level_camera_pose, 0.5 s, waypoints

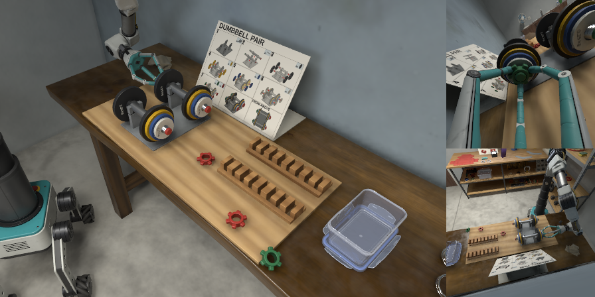R -243 703 1192, 69 14 -71, -43 87 -24, 41, tips 0 -27 200, 23 14 200, -23 13 199. Base. Camera 797, 0 66 75, 100 0 0
R439676548569514429457587476041t500500500i500500500m500500500 B500500500

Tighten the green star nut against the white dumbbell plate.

R439676548569514429492599512040i499501500m501500500
